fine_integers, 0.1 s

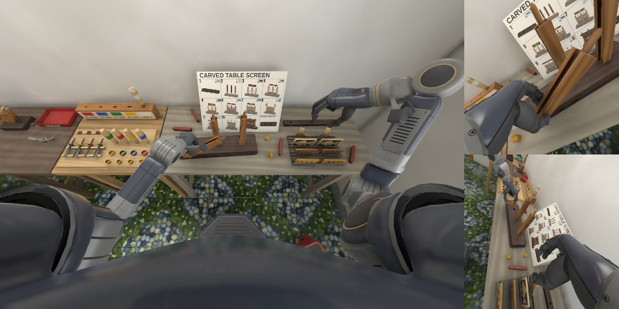R 442 -309 308, 5 7 -100, 56 82 9, 38, tips 15 20 124, 24 73 125, 7 74 126, -10 41 66, -22 39 59. L 439 168 110, 2 -7 -100, -100 -3 -2, 21, tips 16 -29 124, 23 -65 125, 6 -65 125, -10 -43 56, -22 -42 51. Base. Head 0 62. Camera 97 -1 715, 47 0 -88, 0 -100 0
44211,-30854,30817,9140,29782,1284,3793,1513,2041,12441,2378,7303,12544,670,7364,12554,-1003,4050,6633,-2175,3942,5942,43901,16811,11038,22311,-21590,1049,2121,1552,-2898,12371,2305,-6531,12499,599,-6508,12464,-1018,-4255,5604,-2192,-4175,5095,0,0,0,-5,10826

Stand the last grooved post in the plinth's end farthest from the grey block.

44208,-30857,30816,9141,29782,1285,3815,1530,2048,12443,2372,7280,12541,667,7370,12550,-1005,4053,6646,-2153,3943,5946,44655,17181,12405,21476,-20726,2671,629,1703,-4362,11934,2219,-5767,12294,632,-5773,12171,-1037,-4254,5600,-2146,-4159,5094,-11,-6,0,-9,10824
